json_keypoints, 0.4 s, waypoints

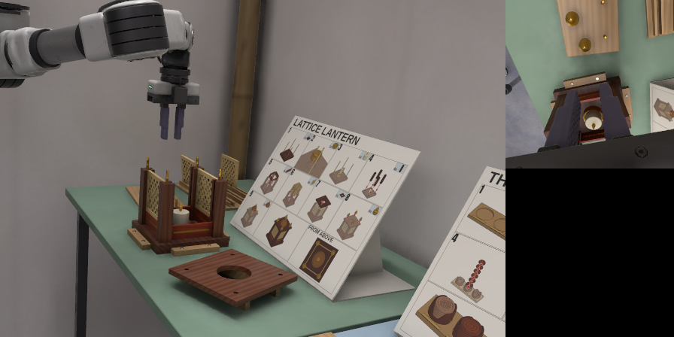R 617 16 201, -1 0 -100, 100 2 -1, 22. Base. Camera 160 -1197 420, 48 85 -22, 88 -47 9
{"arm": {"points": [618.0, 15.4, 320.8, 596.4, 15.2, 201.0, 638.1, 16.1, 200.7]}, "base": [0.0, 0.0, 0.000]}

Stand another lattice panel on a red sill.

{"arm": {"points": [697.1, 135.2, 305.7, 675.4, 135.0, 185.8, 717.2, 135.9, 185.6]}, "base": [-0.1, 0.0, 0.000]}
